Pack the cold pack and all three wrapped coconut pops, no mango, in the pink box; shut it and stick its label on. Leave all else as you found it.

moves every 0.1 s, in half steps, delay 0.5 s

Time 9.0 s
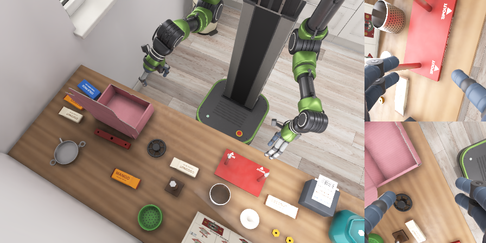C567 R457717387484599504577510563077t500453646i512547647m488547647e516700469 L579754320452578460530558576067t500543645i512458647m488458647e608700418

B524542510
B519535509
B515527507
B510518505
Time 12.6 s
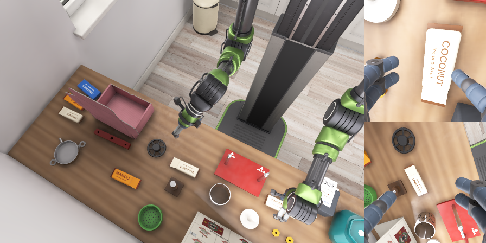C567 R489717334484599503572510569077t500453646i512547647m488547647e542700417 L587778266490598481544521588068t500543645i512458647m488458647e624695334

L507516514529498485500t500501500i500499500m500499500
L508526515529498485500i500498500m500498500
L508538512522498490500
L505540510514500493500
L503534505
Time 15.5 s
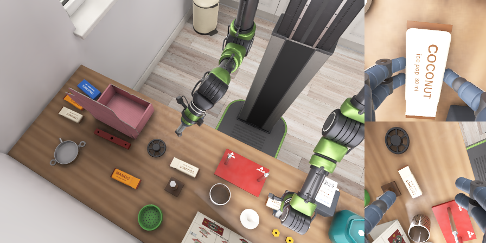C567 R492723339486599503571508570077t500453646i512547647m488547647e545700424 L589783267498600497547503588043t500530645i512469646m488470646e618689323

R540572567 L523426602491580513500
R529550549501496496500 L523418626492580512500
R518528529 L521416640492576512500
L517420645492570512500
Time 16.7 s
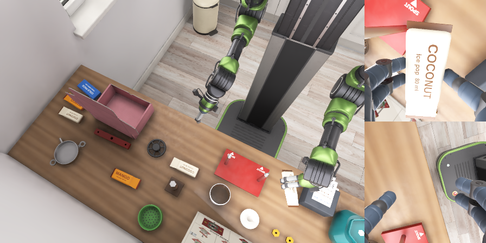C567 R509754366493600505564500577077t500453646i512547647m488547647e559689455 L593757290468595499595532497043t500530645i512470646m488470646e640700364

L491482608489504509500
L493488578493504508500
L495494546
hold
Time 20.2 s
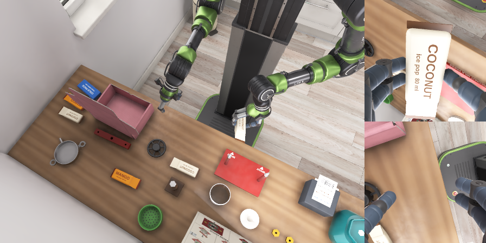C567 R465754381493600505565500576077t500453646i512547647m488547647e518689469 L544748352456589489589541479043t500530645i512470646m488470646e637690390

B513426498
B513427499
B512429499
B512431499
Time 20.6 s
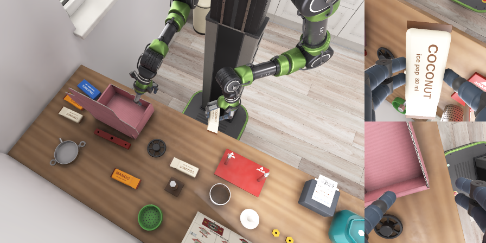C567 R437754391493600505565500576077t500453646i512547647m488547647e490689478 L516748361456589489589541479043t500530645i512470646m488470646e609690399

B511433499
B511437499
B510441499
B510445499
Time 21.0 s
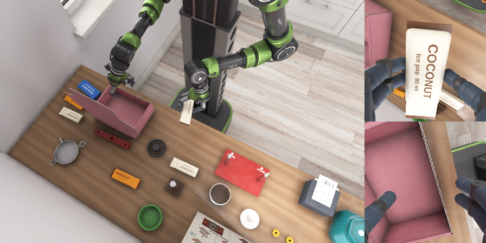C567 R407754401493600505565500576077t500453646i512547647m488547647e462689488 L486748371456589489589541479043t500530645i512470646m488470646e580690409

B508450499
B507455499
B506461499
B506467499
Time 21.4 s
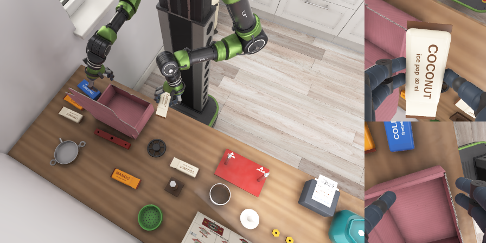C567 R381754411494600505566500575077t500453646i512547647m488547647e435689498 L460748381456589489589541478043t500530645i512470646m488470646e553690418

B505474499
B504480500
B502486500
hold
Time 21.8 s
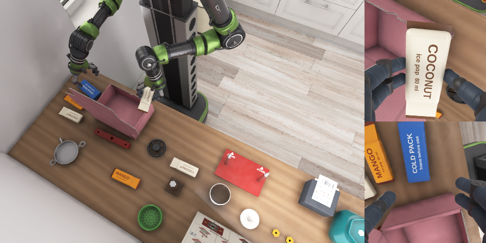C567 R362755418494600505566500575077t500453646i512547647m488547647e416689505 L441748387456589489589541478043t500530645i512470646m488470646e533690425

hold
hold
hold
hold
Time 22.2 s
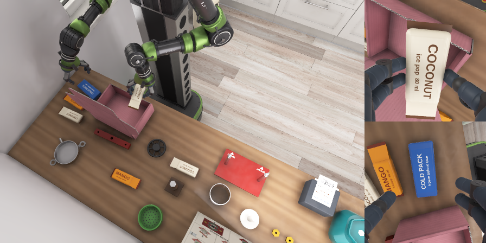C567 R352755421494600505566500575077t500453646i512547647m488547647e405689509 L431748391456589490589541478043t500530645i512470646m488470646e522690428

hold
hold
hold
hold
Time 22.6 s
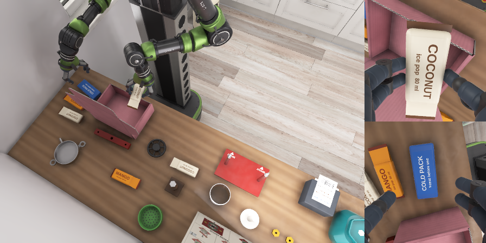C567 R352754422493600505566500575077t500453646i512547647m488547647e403689510 L431748391456589490589541478043t500530645i512470646m488470646e521690429

hold
R500512500 L491506495498506496500
R500530500 L479516487495512490500
R498558499500498500500 L459532477491522479500
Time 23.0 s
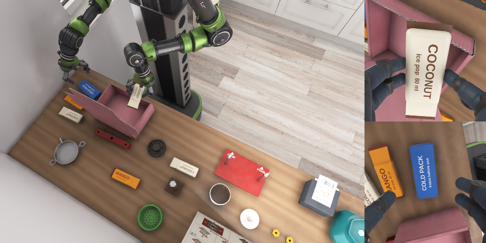C567 R352754422493600505566500575077t500453646i512547647m488547647e403689509 L430748391456589490589541478043t500530645i512470646m488470646e521690429

R497580497 L445544468488528471500
R498598496 L436552463486532467500
R498602496500498500500 L438550465485532468500
R500588497 L450540472490526475500
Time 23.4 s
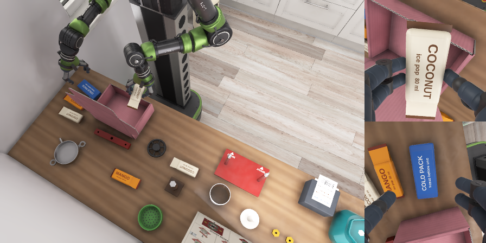C567 R352755422493600505566500575077t500453646i512547647m488547647e403689509 L430748391457590490589540477043t500530645i512470646m488470646e520691429

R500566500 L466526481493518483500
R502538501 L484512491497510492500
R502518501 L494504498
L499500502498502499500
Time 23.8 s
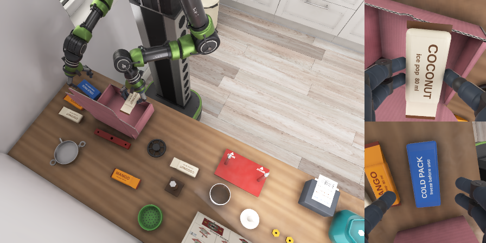C567 R351767421493600506565500576077t500453646i512547647m488547647e402691507 L422755386469594490589525462043t500530645i512470646m488470646e509696424

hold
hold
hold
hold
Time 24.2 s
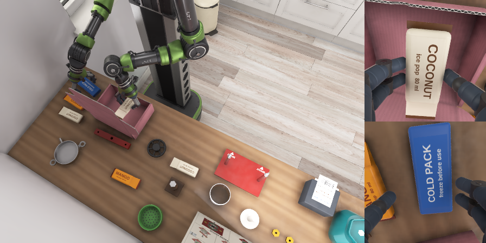C567 R351778421493600506565500576077t500453646i512547647m488547647e401692504 L417760383477597489586515452043t500530645i512470646m488470646e498699420

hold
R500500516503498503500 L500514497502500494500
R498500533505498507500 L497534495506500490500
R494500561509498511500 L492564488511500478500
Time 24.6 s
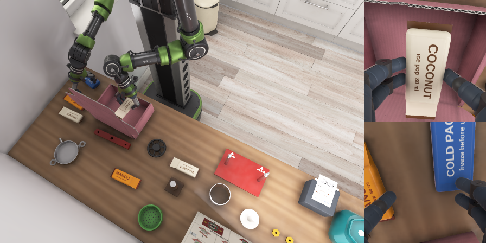C567 R351778421493600506565500576077t500453646i512547647m488547647e401692504 L417760383477597488586515451043t500530645i512470646m488470646e498699420

R493502581512498516500 L489590485515500471500
R492510586514498517500 L488602484516500469500
R493522578512498516500 L491604486515500471500
R494534556509498511500 L494588489510500479500
R498542533 L497568495
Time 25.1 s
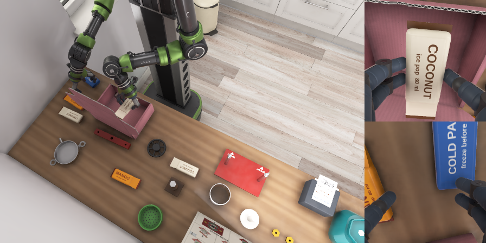C567 R351778422492599506564500576077t500453646i512547647m488547647e401692505 L417762383479597490586513451043t500530645i512470646m488470646e496699419

R501540514 L500542497
R502530504 L501524498501500498500
R502518501
hold
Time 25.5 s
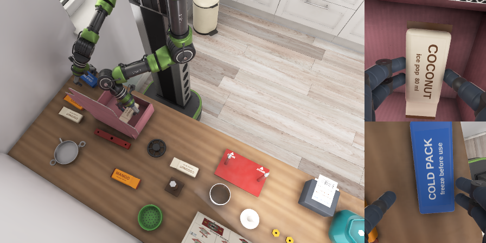C567 R350779435484598513564500577077t500453646i512547647m488547647e406688511 L415777381494600498588504452043t500530645i512470646m488470646e483700416

hold
hold
hold
hold
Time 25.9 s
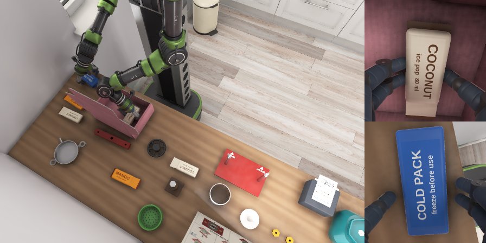C567 R349786439482597515563500577077t500453646i512547647m488547647e406688510 L415786380500600500588500452043t500530645i512470646m488470646e476700414

hold
L502498501
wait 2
Rt500508500i500492500m500492500 Lt500495499i500505499m500505499
Rt500511500i500488500m500488500 Lt500499500i500501500m500501500
Rt500511500i500488500m500488500 Lt500501500i500498500m500498500
Rt500502500i500498500m500498500 Lt500502500i500497500m500497500
Rt500506499i500496499m500495499 Lt500504500i500496500m500496500
Rt500510498i500493499m500493499 Lt500508500i500493500m500493500
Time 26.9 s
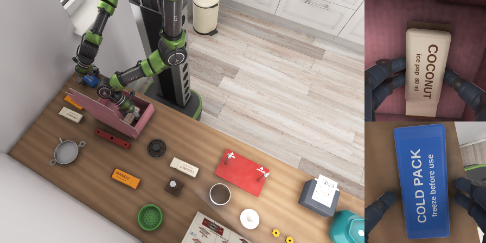C567 R349787439482597515563500578077t500453646i512547647m488547647e406689509 L415786380500600500588500452043t500530645i512470646m488470646e476700414

Rt500512498i500491499m500491499 Lt500510500i500491500m500491500
Rt500512498i500490499m500491499 Li500493500m500493500
Rm500490499
L502500501
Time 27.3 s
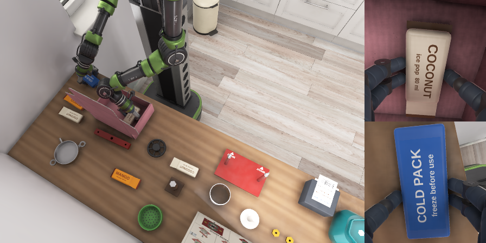C567 R349787439482597515563500578057t500462646i512536647m488536647e406689509 L415786380500600500588500452047t500532645i512468647m488468647e476700414

R500494500 L502494501
R500482500 L502482501
R503466497498506499500 L503458503496500505500
R508448491494514495500 L505430507494500510500
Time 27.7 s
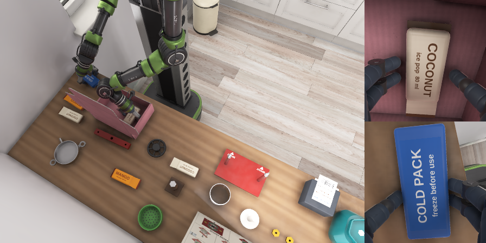C567 R349787439482597515563500578053t500465645i512535647m488535647e406689509 L415786380500600500588500452064t500541645i512460647m488460647e476700414

R516438482486530488500 L515406507490500518500
R526430470477546478500 L526386504486498528500
R534432458471564469500 L547384488482492532500
R540434448463578463500 L570394468483486535500
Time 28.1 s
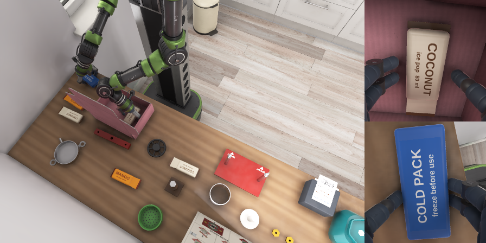C567 R349786439482597515563500577053t500465645i512535647m488535647e406689510 L415785380500600500588500452067t500543645i512458647m488458647e476700414

R544440443462586459500 L594414444484480531500
R547444443460592457500 L612434423486476528500
R546446450463596457500 L621454409489468522500
R547448458469600457500 L622476402493456518500
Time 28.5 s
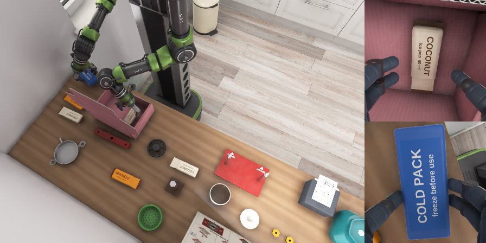C567 R352777436491599510575500566053t500465645i512535647m488535647e407687512 L416770380490599495588506452067t500543645i512458647m488458647e486700417

R546452471474604456500 L616502400498440511500
R545456478480610456500 L609530396506424505500
R544458486484612454500 L603552391513410501500
R545460488487614454500 L600570388518400497500
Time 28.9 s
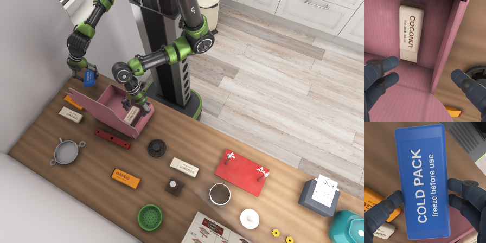C567 R359767427513598488596491526053t500465645i512535647m488535647e406687512 L430757371474595485590518461067t500543645i512458647m488458647e503697426

R546460490488614453500 L598574384520398496500
R549460492488614453500 L602572382520400496500
R549458492488614453500 L604562381518404497500
R549460492488614453500 L609552380517410499500
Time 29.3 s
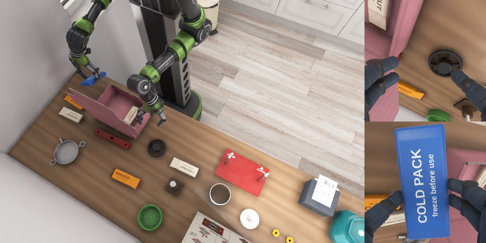C567 R367760421521591463591468474053t500465645i512535647m488535647e404687515 L448757355474594477596525491067t500543645i512458647m488458647e500696438

R547466488491614452500 L607544383514418499500
R545476481495614454500 L604538389514424499500
R543488471499614452500 L588530404511436499500
R541502462505614451500 L571522424508450499500
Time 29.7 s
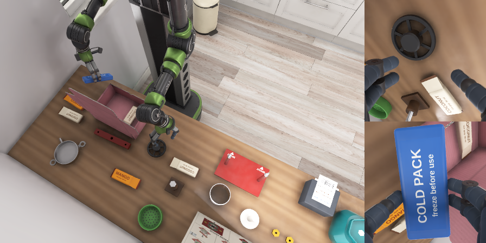C567 R374753419514583445550446432053t500465645i512535647m488535647e400685518 L463768337488596477587522544067t500543645i512458647m488458647e485700426

R538514453508614448500 L548514451506466500500
R537522448511612448500 L528506474
R536526446511612448500
R536526444511612448500 L504498498
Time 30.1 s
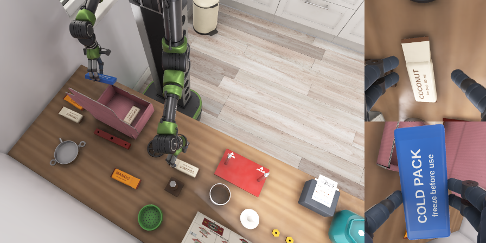C567 R381748416497578437488438423053t500465645i512535647m488535647e393684523 L480776319497598481559517579067t500543645i512458647m488458647e479700402

R534526445512612447500
R534526442512612447500
R533526444512608450500
R532524448511602451500
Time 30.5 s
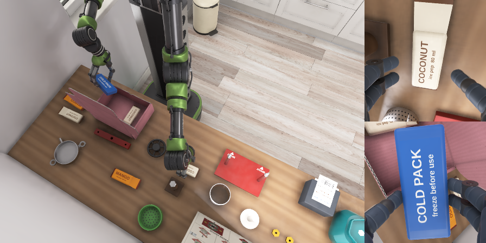C567 R387750409483583447431451447053t500465645i512535647m488535647e385688516 L488779311500599485543514589067t500543645i512458647m488458647e480696387

R527520457508588460500
R519514469506568468500
R514510481503544479500
R508504491501524487500
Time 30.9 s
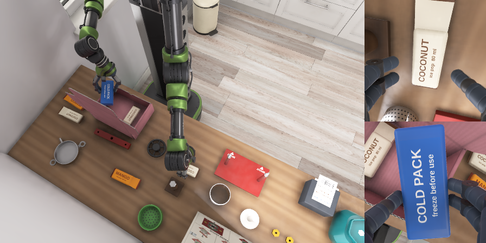C567 R392755400480591465403477497053t500465645i512535647m488535647e383693506 L488779310501599485543514589067t500543645i512458647m488458647e480696386

hold
hold
hold
hold
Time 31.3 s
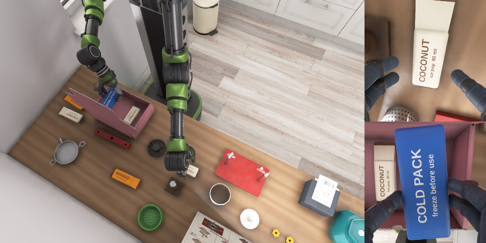C567 R396759393486597478409497542053t500465645i512535647m488535647e383696499 L488779310501599485543514589067t500543645i512458647m488458647e480696386

hold
hold
R499498504 L499498504
hold
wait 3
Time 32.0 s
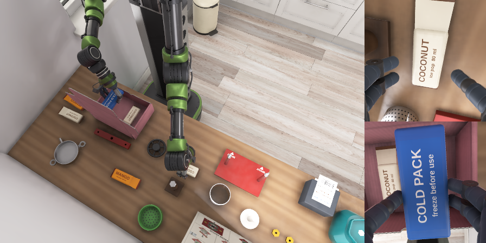C567 R396759392489597479412500548053t500465645i512535647m488535647e383696498 L488779310501599485543514589067t500543645i512458647m488458647e480696386

R500510500 L500500500507500501500t500497500i500502500m500502500
R497528497 L500504497514500502500t500494500i500505500m500505500
R495556493 L500514494523500501500t500499500i500501500m500501500
R494580489 L501526496526500501500
R493596486 L500536497521500500500
R493600486 L500540500
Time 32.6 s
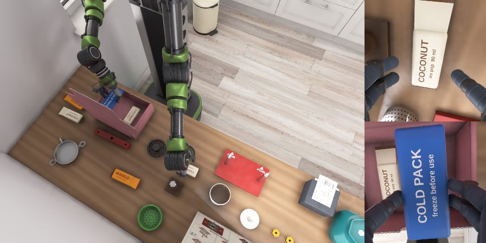C567 R396759392489597479412500548053t500465645i512535647m488535647e383696498 L488779311501599485543514589067t500543645i512458647m488458647e480696386

R497590492 L500534503
R497572497 L499524504
R499550502 L499514504
R499530502
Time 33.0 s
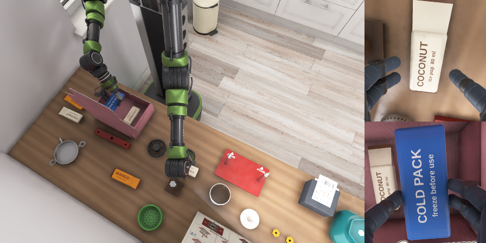C567 R396768391489597479412500548053t500465645i512535647m488535647e383697496 L488781310500600496543504590063t500540645i512460647m488460647e480693378

hold
hold
R500502503
R500500503
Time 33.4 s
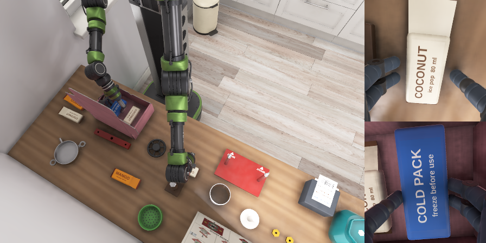C567 R395782389489597479412500548053t500465645i512535647m488535647e384698491 L488787310500600500543500590064t500541645i512460647m488460647e480689370

hold
hold
Rt500505499i500495499m500495499 Lt500492500i500508500m500508500
Rt500499500i500499500m500499500 Lt500488500i500512500m500512500
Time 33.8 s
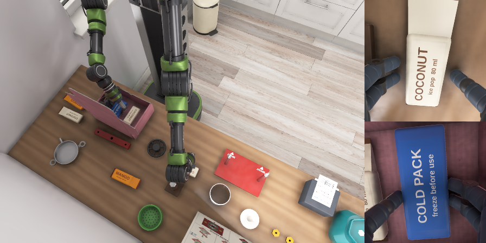C567 R395785389489597479412500548053t500465645i512535647m488535647e384698489 L488788310500600500543500590064t500541645i512460647m488460647e480689369

Rt500499500i500502500m500502500 Lt500498500i500501500m500501500
Rt500498500i500503500m500503500 Lt500495499i500504499m500504499
Rt500497500i500504500m500504500 Lt500499500i500501500m500501500
Rt500492500i500508500m500508500 Lt500494500i500505500m500505500
Rt500489500i500511500m500511500 Lt500492499i500507499m500507499
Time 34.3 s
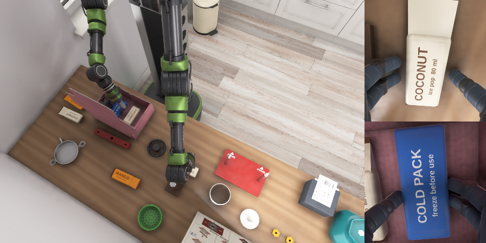C567 R395785389489597479412500548054t500464645i512535647m488535647e384698489 L488788310500600500543500590057t500537645i512463647m488463647e480689369

Lt500490498i500509499m500509499
Rm500505500
Ri500502500 Lt500489497i500509498m500509498
R500494503 L500492503
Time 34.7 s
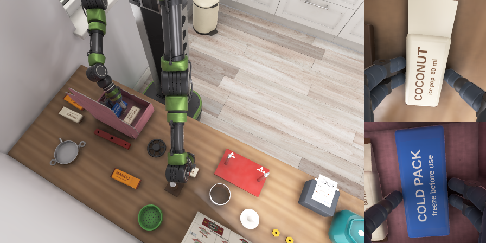C567 R395785389489597479412500548060t500461645i512538647m488538647e384698489 L488788310500600500543500590047t500532645i512468646m488468646e480689369

R500482503 L500482503
R502458504 L501472511499508502500t500490498
R502430507 L500464527497520503500
R498402511500498503500 L497466553496538505500
